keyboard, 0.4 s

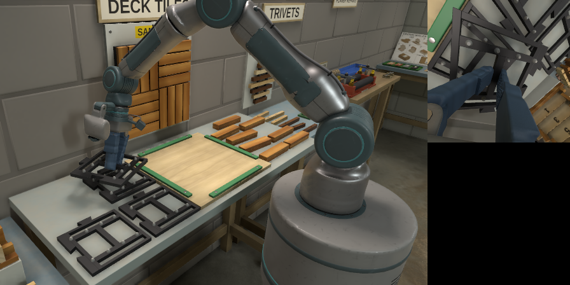R -275 503 864, -10 95 -30, -27 -32 -91, 13. Base. Camera 582, 2 43 90, 100 -5 0

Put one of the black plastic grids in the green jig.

> d64 r5 w66 q16 x4
